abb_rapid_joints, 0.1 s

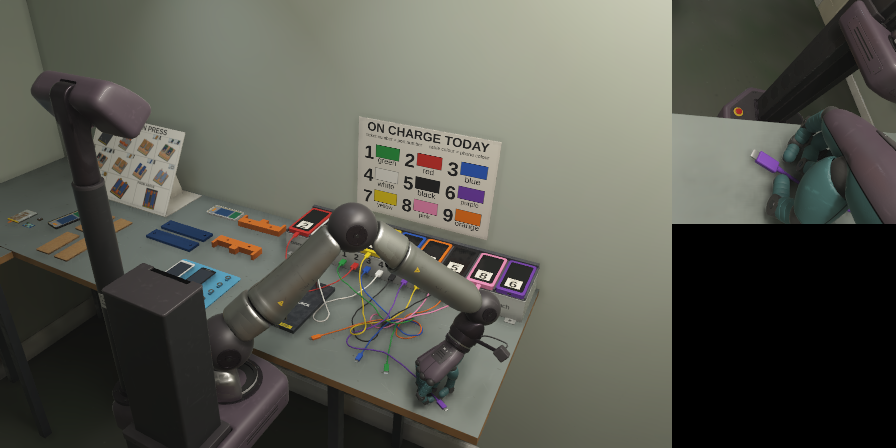R joints 43 50 -13 77 -3 88 159, 302 -380 820, 0 0 -100, -84 54 0, 6, tips 17 32 107, 18 62 108, 6 43 74, -10 40 66, -21 39 60. Torso joints 593. Base. Camera -622 -645 1802, 76 43 -49, 49 -87 0
MoveAbsJ [43.3,50.3,-12.8,76.6,-3.1,88.5,159.0], vmax, fine, tool0;
g_MoveTo 5.7;
Set_thumb [17.2,32.0,106.7];
Set_index [17.8,62.0,107.7];
Set_middle [6.5,43.5,73.9];
Set_ring [-9.7,39.8,65.9];
Set_little [-21.0,38.8,59.7];
Set_torso [593.0];
Set_base [0.0,0.0,0.0];

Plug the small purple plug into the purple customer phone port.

MoveAbsJ [43.2,50.7,-12.8,76.7,-3.0,87.9,159.0], vmax, fine, tool0;
g_MoveTo 5.8;
Set_thumb [17.1,32.0,106.7];
Set_index [17.3,62.4,107.5];
Set_middle [5.7,43.5,74.2];
Set_ring [-9.8,40.3,65.5];
Set_little [-20.8,38.7,59.8];
Set_base [0.2,0.0,0.0];
